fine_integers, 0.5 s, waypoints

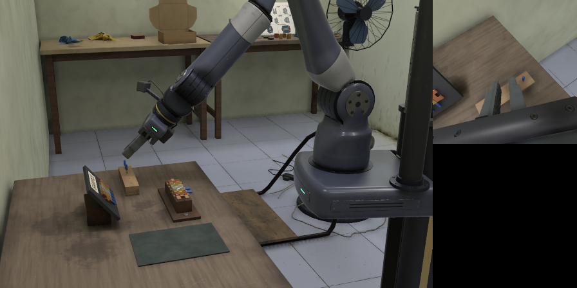R 599 65 86, 69 -11 -71, -11 -99 5, 16. Camera 454 1231 490, -5 -95 -32, -100 6 0
59884,6514,8551,28264,-1266,11484,1598

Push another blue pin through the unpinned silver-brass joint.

60727,5847,7171,28443,-2442,11568,1598
